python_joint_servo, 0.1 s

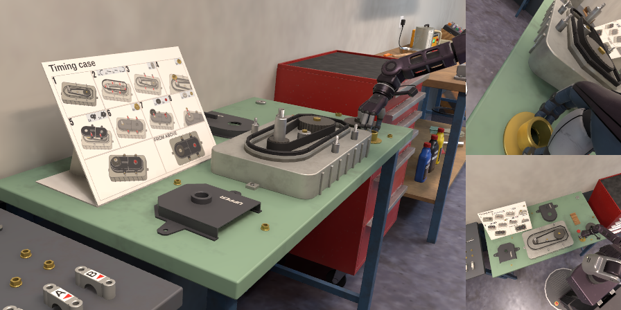R joints -17 50 -4 80 94 -55 -87, 300 -354 25, 0 0 -100, 51 86 0, 32, tips 13 16 104, 20 61 105, 5 61 105, -8 34 54, -18 33 49. Torso joints 883. Base. Camera 314 1218 455, 24 -91 -33, -96 -28 7
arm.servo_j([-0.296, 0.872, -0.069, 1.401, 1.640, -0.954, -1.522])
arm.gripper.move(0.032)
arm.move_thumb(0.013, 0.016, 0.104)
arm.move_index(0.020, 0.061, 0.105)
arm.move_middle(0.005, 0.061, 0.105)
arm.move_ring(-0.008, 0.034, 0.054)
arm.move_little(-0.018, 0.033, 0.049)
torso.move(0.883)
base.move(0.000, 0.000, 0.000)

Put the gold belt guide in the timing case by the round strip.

arm.servo_j([-0.305, 0.880, -0.065, 1.421, 1.639, -0.951, -1.506])
arm.gripper.move(0.017)
arm.move_thumb(0.014, 0.028, 0.102)
arm.move_index(0.019, 0.055, 0.104)
arm.move_middle(0.006, 0.056, 0.103)
arm.move_ring(-0.008, 0.034, 0.052)
arm.move_little(-0.017, 0.033, 0.047)
